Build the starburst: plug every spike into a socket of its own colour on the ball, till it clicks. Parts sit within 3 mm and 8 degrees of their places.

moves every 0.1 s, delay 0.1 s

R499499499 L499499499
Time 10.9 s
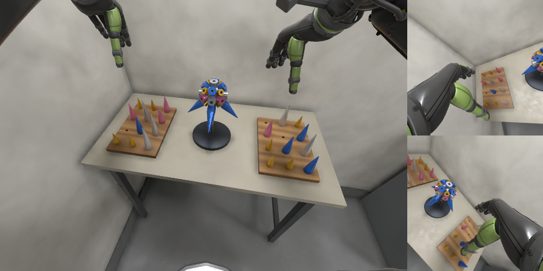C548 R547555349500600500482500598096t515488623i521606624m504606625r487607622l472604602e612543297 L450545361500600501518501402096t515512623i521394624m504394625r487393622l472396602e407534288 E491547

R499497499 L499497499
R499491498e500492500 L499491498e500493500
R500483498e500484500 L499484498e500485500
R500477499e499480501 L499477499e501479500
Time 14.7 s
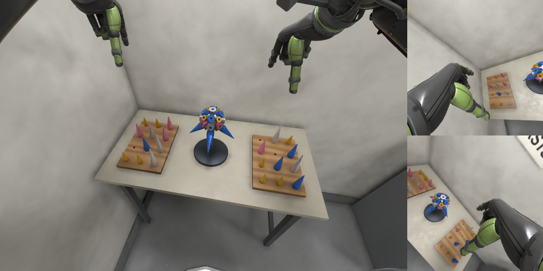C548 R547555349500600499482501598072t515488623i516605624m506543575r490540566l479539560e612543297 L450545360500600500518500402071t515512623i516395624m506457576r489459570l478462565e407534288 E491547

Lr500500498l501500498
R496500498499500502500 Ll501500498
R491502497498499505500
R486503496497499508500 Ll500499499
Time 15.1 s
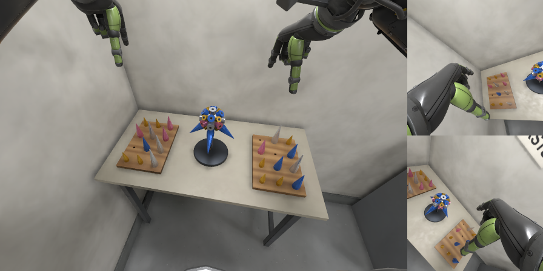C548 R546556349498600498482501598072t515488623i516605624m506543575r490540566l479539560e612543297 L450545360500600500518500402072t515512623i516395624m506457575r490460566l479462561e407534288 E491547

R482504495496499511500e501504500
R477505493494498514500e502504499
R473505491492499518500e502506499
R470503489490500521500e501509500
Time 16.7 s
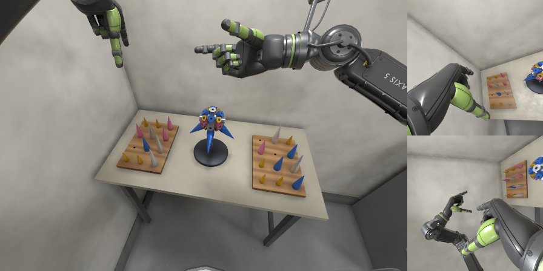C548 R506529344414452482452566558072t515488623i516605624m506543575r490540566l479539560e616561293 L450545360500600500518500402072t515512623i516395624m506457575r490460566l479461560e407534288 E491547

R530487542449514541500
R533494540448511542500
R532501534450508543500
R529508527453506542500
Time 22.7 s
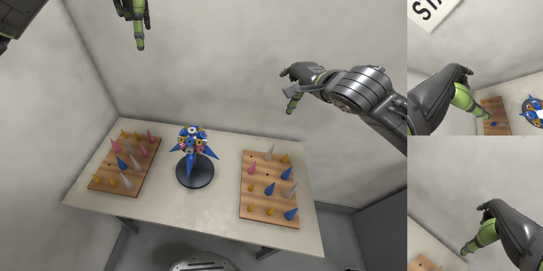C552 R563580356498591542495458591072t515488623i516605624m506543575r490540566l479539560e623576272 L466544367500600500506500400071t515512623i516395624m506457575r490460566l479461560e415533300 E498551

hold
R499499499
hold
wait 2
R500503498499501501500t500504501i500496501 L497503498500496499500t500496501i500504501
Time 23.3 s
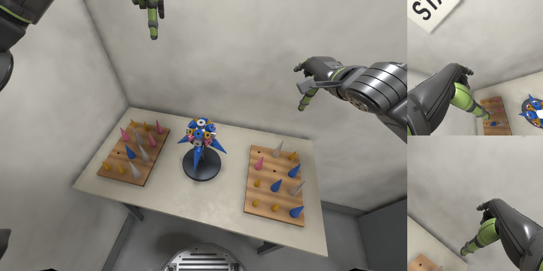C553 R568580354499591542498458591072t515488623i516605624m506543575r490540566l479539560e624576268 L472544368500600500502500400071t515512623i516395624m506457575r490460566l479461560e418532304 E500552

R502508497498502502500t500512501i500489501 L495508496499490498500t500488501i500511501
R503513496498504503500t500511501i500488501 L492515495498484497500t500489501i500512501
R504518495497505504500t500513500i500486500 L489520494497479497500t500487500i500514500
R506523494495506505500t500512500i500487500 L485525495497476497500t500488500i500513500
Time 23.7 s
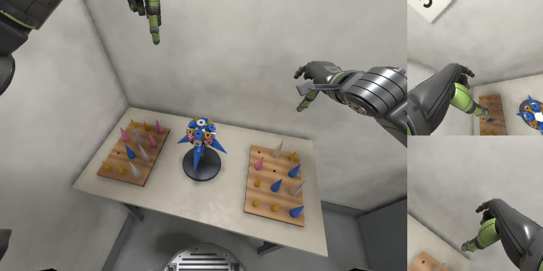C553 R569584353498592540503460592056t515498624i516595625m506543575r490540566l479539560e625576266 L471547367503600499516499401056t515502624i516405625m506457575r490460566l479461560e417534304 E500552

R508527493495507506500t500513500i500487500 L483528496499474496500t500487500i500513500e492508498
R508530492495508506500t500513500i500487500 L479533498500474496500t500487500i500513500e487505495
R508531491494508506500t500512500i500495500 L475536500500474497500t500488500i500505500e488502495
R509531490494509506500i500495500 L472539502501473498500t500496500i500505500e489509496
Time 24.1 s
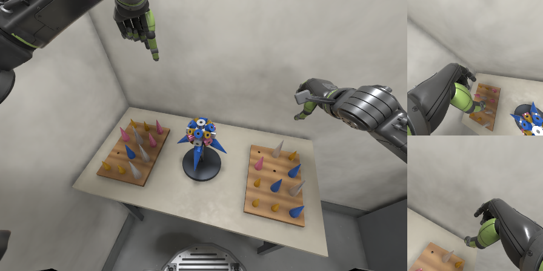C553 R572596350494594533515468593034t515512624i516579625m506543575r490540566l479539560e626579261 L464560366509600499552495415034t515488624i516421625m506457575r490460566l479461560e413538303 E500552

R509531489494509506500t500502500i500497500 L470541504502473498500t500498500e491518498
R509530487494509506500t500502500 L468543506503474498500t500498500e491524498
R510530486494509505500t501512498i501487498m500500499r500500499l500500499 L467544506503474498500t501487498i501512498m501500498r500500499l500500499e494524499
R511529485495509504500t500501500i500499500m499500500r500501500 L467545506503473498500t500498500i499501500m500499500r500500501e495522499
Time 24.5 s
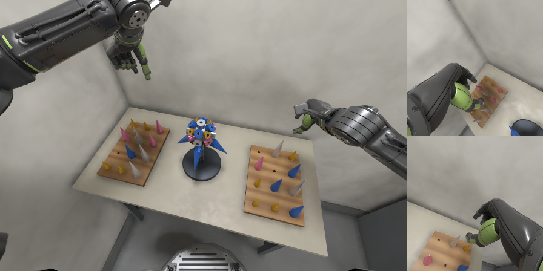C553 R576610346488596525531479593024t515519624i516574625m506543575r490540566l479539560e627581256 L451579368512599506581494442026t515482624i516425625m506457575r490460566l479461560e408545301 E500552

R510529484495509504500i499502500r500501500 L467545506503474498500t501483496i501517496m500499498r500500499l500500498
R511528483495509504500i499506501r500500501 L469545505504474499500t499505501i499495501m500500501r500500501l501500500
R511527483495509504500l501500500 L471546503504474500500
R510525483495509503500m501500500 L475547500505474500500m500500501
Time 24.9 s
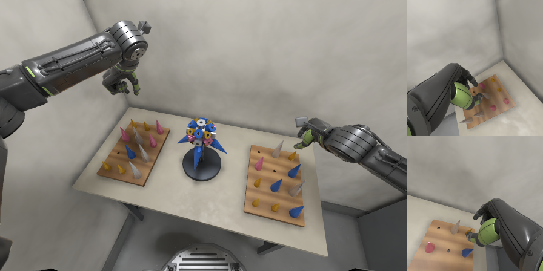C553 R582625338485597519546490588022t515521624i515573625m506543574r490540566l478539559e629581249 L435602372509598517598494484012t515473623i516434624m506457574r490460566l479461559e407558300 E500552

R509522484495508503500 L480548495506474501500
R508518487496506502500r500500499 L489546489508477504500e509525500
R507514489497505502500 L497542484508480505500e510523500
R504510491498504501500 L502531484507486505500e510520500
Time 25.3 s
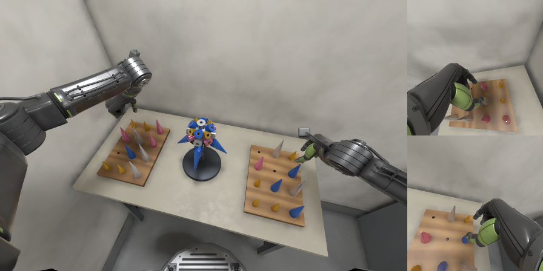C553 R586635332483597514556498583023t515520624i515573625m507543574r490540566l479539559e630581245 L428623369498596528598497520023t515480625i515427625m506456574r490460566l479461559e410569300 E500552

R502506494499502501500 L505520487505491504500e509514500
R501503497 L503509493
L500502497501499501500
L499499499500500500500
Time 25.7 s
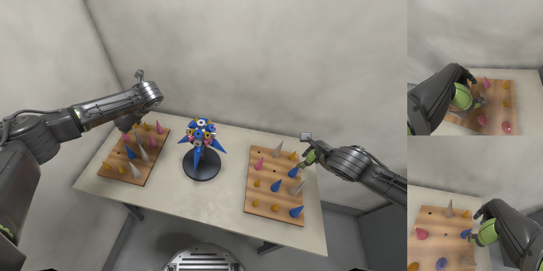C553 R587638330481597513558500581023t515520624i515573625m507543574r490540566l479539559e630581244 L429631365489594533595500531023t515480625i515427625m506456574r490460566l479461559e412573300 E500552

hold
R499499499 L500500499
R499505498 L500507500
R500514496 L500517501
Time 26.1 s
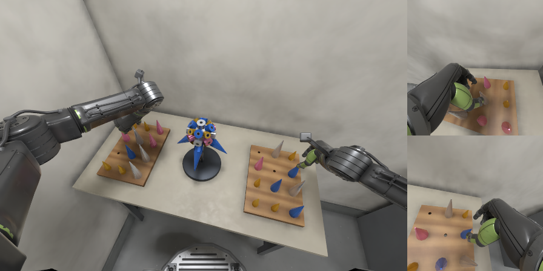C553 R587638330481597513558500581023t515520624i515573625m507543574r490540566l479539559e630581244 L429632365489594533595500531023t515480625i515427625m506456574r490460566l479461559e413574300 E500552

R501524496e496509499 L501531500
R501531497e494514499 L500540500
R500532498e492517499 L500542499
R499529498t500505500i500495500 L499537499t500493500i500505500
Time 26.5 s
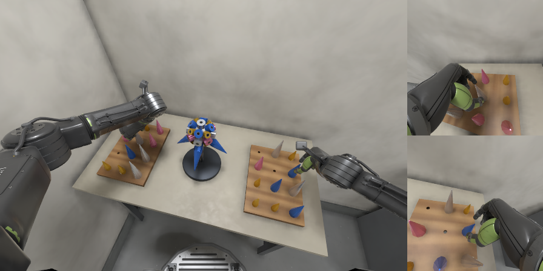C553 R588650329481597513558500581023t515520624i515573625m507543574r490540566l479539559e627586243 L429647366489594532595500531023t515480625i515427625m506456574r490460566l479461559e418581299 E500552

R499521498 L499526499
R499513498500500499500t500505500i500495500 L500516499i500505500
R499505499t500504500i500495500 L499507499t500495500i500505500
Rt500504500i500495500 Lt500495500i500505500
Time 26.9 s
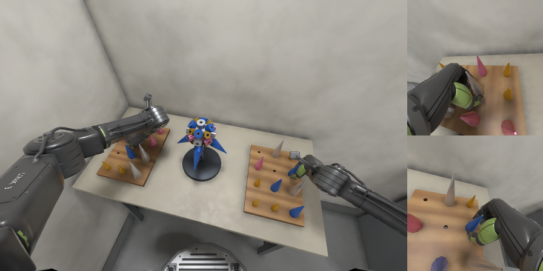C553 R588658329482597513558500581016t515525624i515569625m507543574r490540566l479539559e625590242 L429657366489594532595500531015t515473625i515431625m506456574r490460566l479461559e421585299 E500552

R499498499500500500500t500504500i500495500 Lt500499500i500501500
R499499499t500503499i500497499 Lt501495498i501505498m500500499r500500499
Rt500508498i501492498m500500498r500500498l500500499 Lt501490497i501510497m500500497r500500497l500500497
Rt501513496i502488496m500500497r500500497l500500497 Lt501487496i501513496
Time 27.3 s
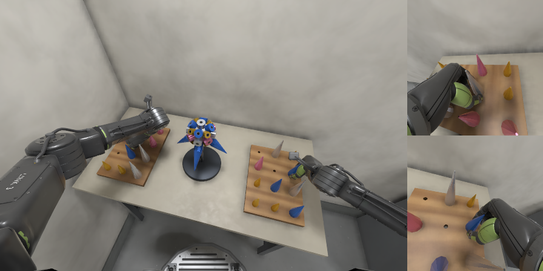C553 R588658329482597513558500581013t515527625i515566626m507543574r490540566l479539559e625590243 L429658366489594533595500531012t515472624i516433625m506456574r490460566l479461559e421585299 E500552

Rm500500497 Li501512497m500500497r500500497
Rt501513496i502487496m500500497r500500497l501500497 Lm500500497r500500497l501500498
Rt501513497m500500497r500500497 Lm500500497l501499498
Rm500500497l501501498 L499498498m500500497r500500497l501499498
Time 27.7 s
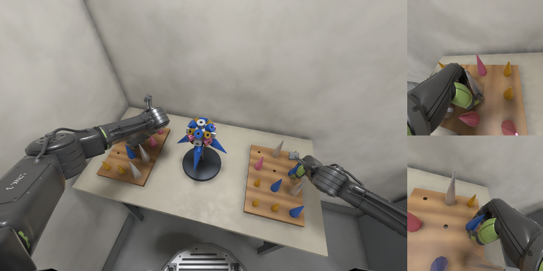C553 R588658329482597513558500581012t515528624i516565625m507544570r490540562l479539556e625590243 L429658366489594532595500531011t515471624i515434625m506456570r490460562l479460556e421585299 E500552

Rm500500497r500500497l500500498 Lm500500497r500500497l500500498
hold
Rm500500497r500501497l500500498 Lm500500497r500499497l500500498
hold
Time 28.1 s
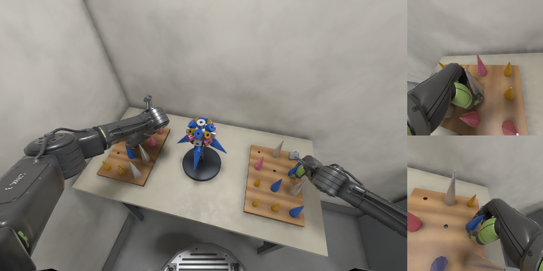C553 R588658329482597513558500581012t515528624i516565625m507544567r490540559l479540553e625590243 L429657366489594533595500531011t515471624i515434625m506456566r490460559l479460553e421585299 E500552

R499496499m500500497l500501498 L499494499
R499490499r500501498 L499485499m500499498r500499499l500499499
R499483500 L499472499e490485503
R499478500m500501499r499501499l500501499 L499459499e487479504
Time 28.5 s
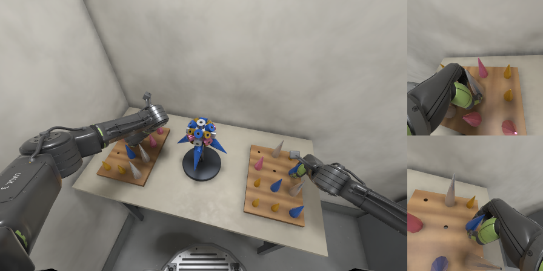C553 R587655329482597513558500581012t515528624i516565625m507544564r490541556l479541551e626588243 L429651366489594533595500531011t515471624i515434625m506455563r490458557l478459552e418582299 E500552

R494474502501502503500 L503455497499503496500r499499499l500499499e481479501
R486470505502504508500 L510460491498508488500e472481494
R479470507502506512500r500502499 L515469486497513483500
R474472509503508515500 L518479485497516480500
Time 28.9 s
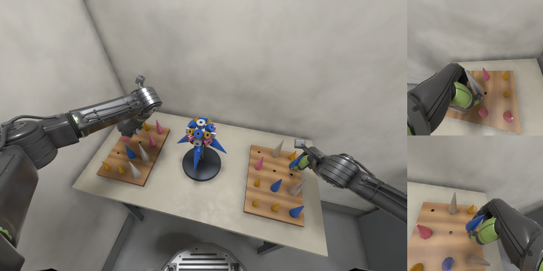C553 R583644331475595516561503579012t515528624i516565625m507545563r490542556l478542551e627586244 L433635363503595532597489523011t515471624i515434625m506455563r490458556l478458551e410575298 E500552

R470475510503508515500 L520486485497516479500
R469475509503507514500 L520488485496516478500
R468474507502506514500 L521489485496517478500
R468474505502505513500e489513514 L522489485497517478500
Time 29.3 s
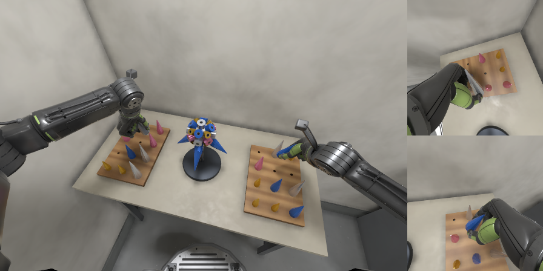C553 R568632336454586524568517571012t515528624i516565625m507545563r490543555l478542551e623592248 L445628356544588520590456497011t515471624i515434625m506455563r490458556l478458551e396573289 E500552

R468474505502504512500e488513516 L522491487498515477500
R467474504501503511500e485514518 L523495491499514476500
R467474503501503510500e483514519 L525501495501512476500
R467475502501503510500 L527506499502510475500
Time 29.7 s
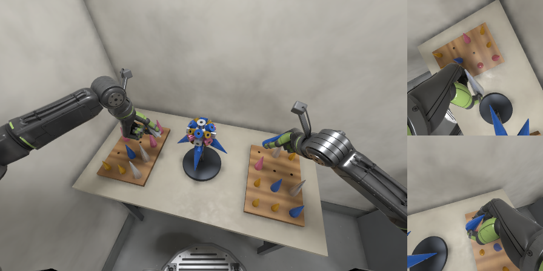C553 R553620338442576528569527567012t515528624i516565625m507545563r490543555l478542551e617598256 L457626352574566507566428480011t515471624i515434625m506455563r490458556l478458551e392576283 E500552

R466475501501502510500 L527509502503508474500
R466474500501501509500 L525510503504506474500
R467474499500501508500 L520506502505504473500
R467475498500501508500 L512499500507502473500e499519485
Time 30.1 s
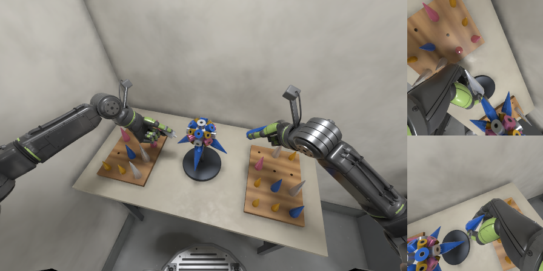C553 R538609338433567530566536566012t515528624i516565625m507545563r490543555l478542551e607604265 L469628353595532501531410470011t515471624i515434625m506455563r490458556l478458551e393585278 E500552

R467475498501501508500 L501491497509500474500
R468477498501501507500 L490482494510497475500
R472481498500500506500e478502522 L490478492509495477500
R477486498500500505500e482501517 L499479491508495481500
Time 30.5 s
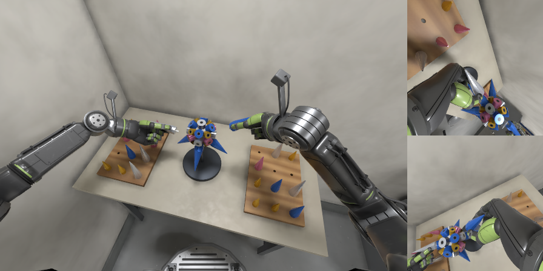C553 R524599337426560532563543565012t515528624i516565625m507545563r490543555l478542551e596606276 L468620352600495506498410456011t515471624i515433625m506455563r490458556l478458551e390592267 E500552

R483493499500500504500e485502510 L509485491506497487500
R488498501 L515492493
R494501501 L515497495
hold
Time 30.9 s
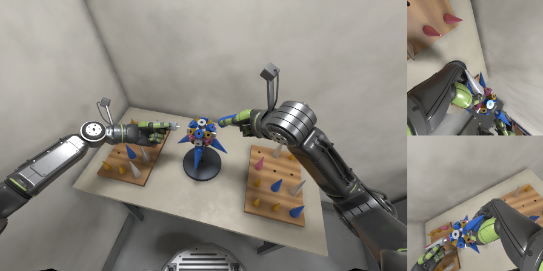C553 R518598338424557531561545565012t515528624i516565625m507545563r490543555l478542551e591607279 L472616349598483508489413451011t515471624i515433625m506455563r490458556l478458551e390595263 E500552

R500499498
R500499498
hold
hold
L501500499
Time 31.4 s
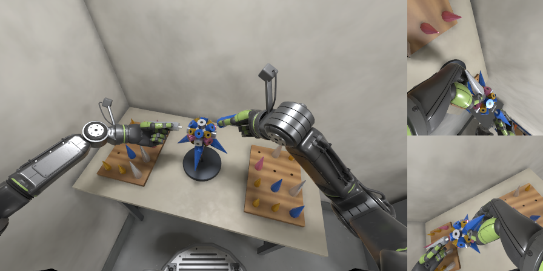C553 R518598338424557532561545565012t515528624i516565625m507545563r490543555l478542551e591607279 L472616349598483508489413451011t515471624i515433625m506455563r490458556l478458551e390595263 E500552

R503499500 L502500499
hold
R502500499 Lt500489497i502513496r500499500
hold
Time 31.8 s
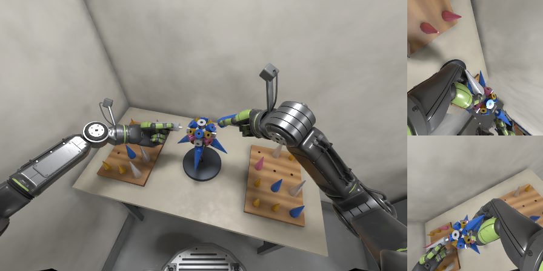C553 R518598338424557531561545565012t515528624i516565625m507545563r490543555l478542551e591607278 L473616349598483508489413451011t515471624i515434625m506455563r490458556l478458551e390595263 E500552

hold
R496502499 L506498496
R491506500501501501500 L511498494
R491507500 L511498495
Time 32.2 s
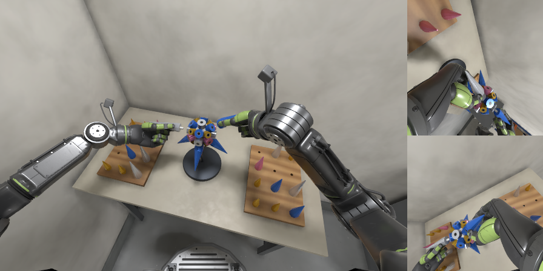C553 R517599338424557532561545565012t515528624i516565625m507545563r490543555l478542551e591608278 L474616348598483508489413451011t514471624i515434625m506455563r490457556l478458551e390595263 E500552

R493506500 L509498497
R495505500 L508499497
R495505500 L508499497
R496504500 L508499497
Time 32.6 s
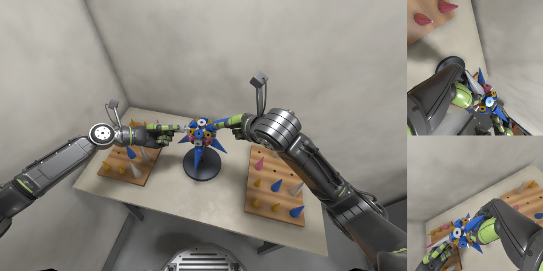C553 R514603338424556533561545565012t515528624i516565625m507545563r490543555l478542551e588610277 L479616347598483508489413451011t514471624i515434625m506455563r490457556l478458551e391596264 E500552

R496503500 L507499497
hold
R500500499
hold
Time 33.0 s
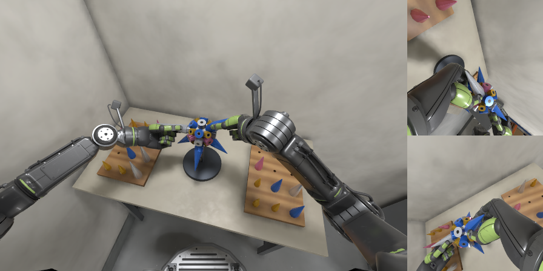C553 R513604339424556533561546565012t515528624i516565625m507545563r490543555l478542551e587610277 L480616347598483508489413451011t514471624i515434625m506455563r490457556l478458551e391596264 E500552

hold
R499501500t503522493i503479493r500499501l500500501 L504499498t502479494i503520494m500500501l500500501
R496503500t504533487i505469487 L507499497t504468487i505530487
R494506500t504534485i505467485 L510499497t504467486i505532486
R492508501t504534486i506467485r500501500 L513499496t504467486i505532486m500500499l501500500
R490510502t503533486 L516499496
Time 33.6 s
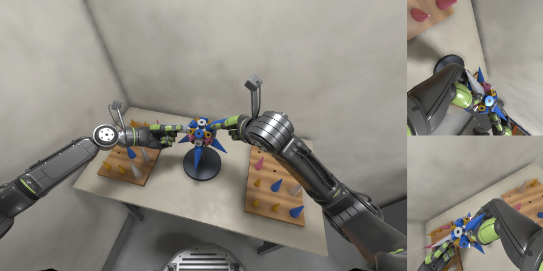C553 R512604340424556534562545565011t516529624i517565625m507545563r490542556l478542551e586611278 L481616347598484509490413451010t515470624i518434625m506455564r490457556l478458552e392596266 E500552

R489512502 L518499496500501500500t504468486
R488513502 L518499496
hold
R493509501 L513499497
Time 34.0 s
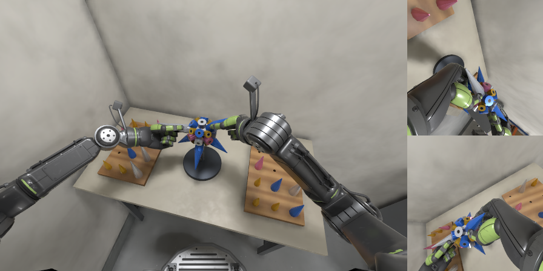C553 R512605340424556535562544565011t515529623i515566625m507545563r490543556l478542551e586611278 L481616348598484510491414450010t515470623i517434625m506455563r490457556l478458551e392596266 E500552

R497505500 L508499498
R500501499 L503499499
R502498498e503496503 L499499500
R503497498 L498499500
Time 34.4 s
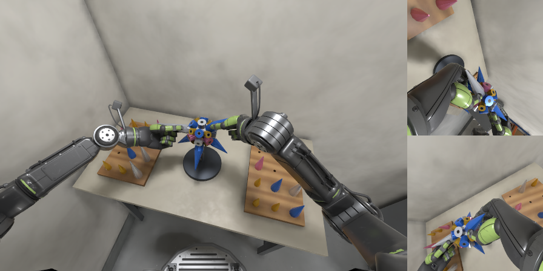C553 R512604339424556533561545565011t515529624i515565625m507545563r490543556l478542551e587611277 L481616347598484509490413451010t514470623i517434625m506455563r490457556l478458551e392596265 E500552

R504496498 L497499500
hold
L497499500
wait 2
R503498500500496500500 L499499496500495501500
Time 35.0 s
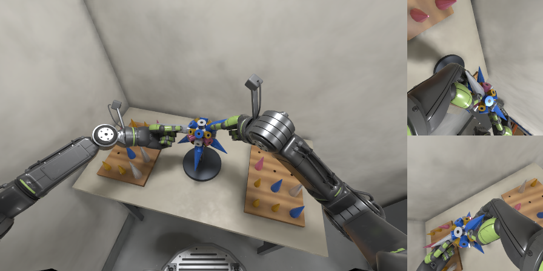C553 R512604339424556532561546565011t515529624i515565625m507545563r490543556l478542551e587610277 L480616346598483508489413451010t514470624i516435625m506455563r490457556l478458551e391596264 E500552

R503499503500491500500t504532487i506469486l500500499 L500500493500491501500t505469487i504530487
R503499506500489500500 L499500490500488500500
R503499508501488500500t503532487i505471487 L499501488500487501500t504471488
R503498509501487500500i505473488 L500501485500488501500t503473489i503531487
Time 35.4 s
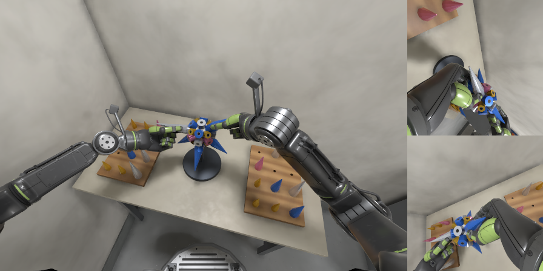C553 R512604340421557522552546572012t516527624i515563625m507545563r490543556l478542551e591608278 L480616345596484522497413450009t516469623i518433626m506455563r490457556l478458551e387592261 E500552

R502498508500488500500 L501500485500489500500
R502498508501489501500 L503500486499490499500
R502498508501488501500 L504500487499489499500
R501498509501486500500 L505500485500486500500
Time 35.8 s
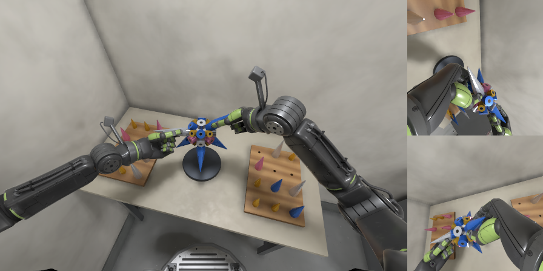C553 R513604342418556509540546579012t516527624i516563625m507545563r490543556l478542551e594606278 L480616342592484536504414450009t515469623i515433625m506455563r490457556l478458551e387595256 E500552

R500498511501484500500 L505499484500483500500e537550455
R499498511501482500500 L505499483499481499500e549551451
R498498511501482500500 L505499484499481499500e558544452
R497498509501485501500t503532487i504473489 L505499486499483499500e559534457
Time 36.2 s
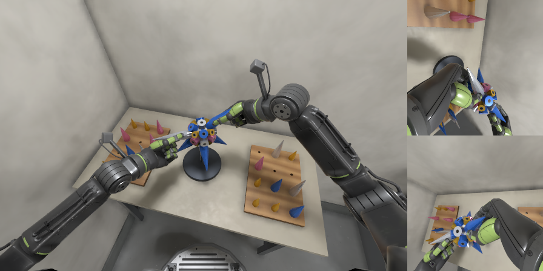C553 R512604346419557486517546587012t516527624i516563625m507545563r490543556l478542550e595600283 L481616337579484559518414453009t515469623i515433625m506455563r490457556l478458551e408619234 E500552

R498498507501488501500 L504499489500487500500e552523466
R498498505501493500500 L502500492500493500500e532512480
hold
R499497501
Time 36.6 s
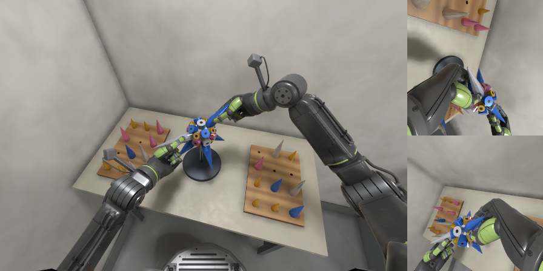C553 R511604348421556474504546589012t516527624i517563625m507545563r490543556l478542550e593599286 L482616334569484571525414456009t514469623i515433625m506455563r490457556l478458551e422625226 E500552

hold
Rt502525492i502480493 Lt502479493i504524492
R500497501t500509498i500493498 L497499496t501493498i501508498
R501495502t500499500i500501500 L495499495t500501500i500499500e502500493
